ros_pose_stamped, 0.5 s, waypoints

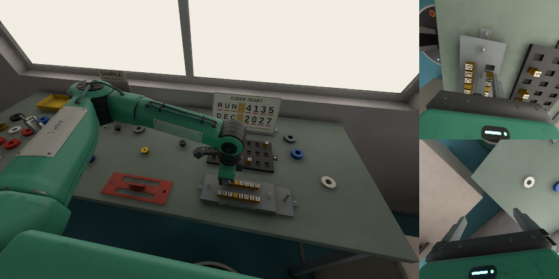R 428 -549 231, -1 -1 -100, 58 81 -1, 110. L 444 7 52, 1 1 -100, 100 -1 1, 15. Base. Camera 134 11 564, 69 12 -72, 17 -99 0
right_pose: {position: {x: 0.4284, y: -0.5488, z: 0.2308}, orientation: {x: -0.307, y: -0.952, z: 0.003, w: 0.002}}
right_gripper: {position: 0.1100}
left_pose: {position: {x: 0.4435, y: 0.0069, z: 0.0517}, orientation: {x: 0.712, y: 0.702, z: 0.006, w: 0.002}}
left_gripper: {position: 0.0151}
base: {forward: 0.0000, left: 0.0000, turn_left: 0.000}

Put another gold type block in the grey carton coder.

right_pose: {position: {x: 0.4286, y: -0.5487, z: 0.2308}, orientation: {x: -0.306, y: -0.952, z: 0.003, w: 0.002}}
left_pose: {position: {x: 0.4434, y: 0.0070, z: 0.0419}, orientation: {x: 0.712, y: 0.702, z: 0.005, w: 0.002}}
left_gripper: {position: 0.0091}
base: {forward: 0.0001, left: -0.0001, turn_left: 0.000}
